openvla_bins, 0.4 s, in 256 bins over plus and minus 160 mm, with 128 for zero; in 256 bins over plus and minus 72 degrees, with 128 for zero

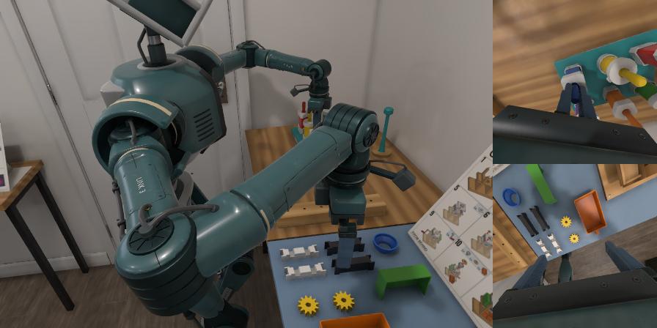R 164 124 562, 8 84 53, -11 54 -84, 110. L 261 -140 1175, 8 83 55, 41 -53 74, 13. Base. Camera 660, -7 -84 -53

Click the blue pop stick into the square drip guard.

128 128 128 128 128 128 255 127 118 122 128 128 128 0 128 128 128
